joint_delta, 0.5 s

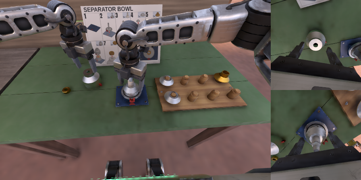R joints 96 13 -103 93 -84 79 -72, 418 2 76, -1 0 -100, -50 -87 0, 82. L joints 95 39 -97 84 -86 86 21, 512 204 103, 0 0 -100, -40 -92 0, 76. Torso joints 377. Base. Head -3 52. Camera 116 -3 424, 62 -3 -78, -4 -100 0

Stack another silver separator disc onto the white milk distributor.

R588578552564579573484504 L501499500500500501500500 B500500500 E500500
